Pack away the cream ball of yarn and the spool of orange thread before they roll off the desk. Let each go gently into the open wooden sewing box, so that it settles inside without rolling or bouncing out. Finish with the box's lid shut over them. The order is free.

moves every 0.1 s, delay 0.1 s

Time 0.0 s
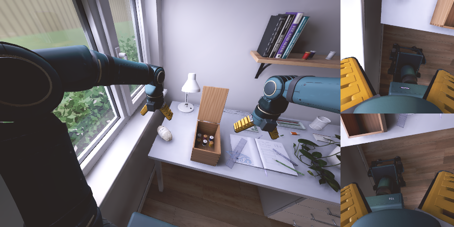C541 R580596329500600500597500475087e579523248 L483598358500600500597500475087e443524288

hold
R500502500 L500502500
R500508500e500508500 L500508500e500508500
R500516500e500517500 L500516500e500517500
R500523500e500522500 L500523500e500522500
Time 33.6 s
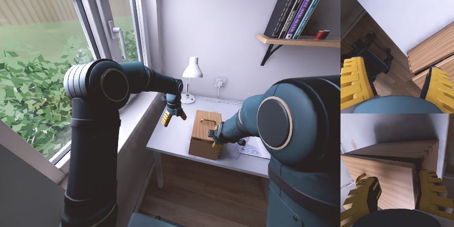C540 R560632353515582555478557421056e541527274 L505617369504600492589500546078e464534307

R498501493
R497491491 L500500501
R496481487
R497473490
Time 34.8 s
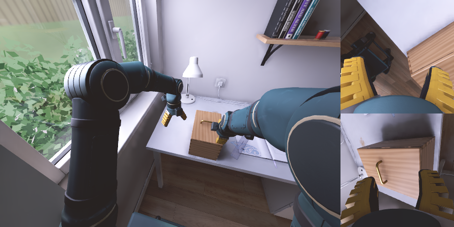C541 R559614348515582555478557421061e535520257 L505617369504600492589500546078e463534307

hold
hold
hold
hold
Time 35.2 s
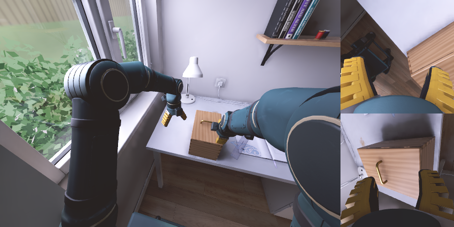C541 R559614347515582555478557421061e535520257 L505617369504600492589500546078e463534306

hold
hold
hold
hold
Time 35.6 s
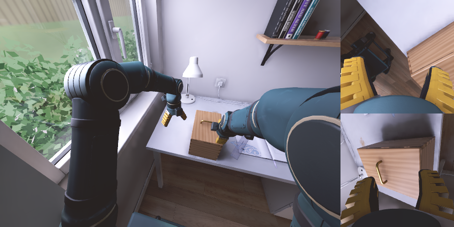C541 R559614347515582555478557421061e535520257 L505617369504600492589500546078e463534306

done
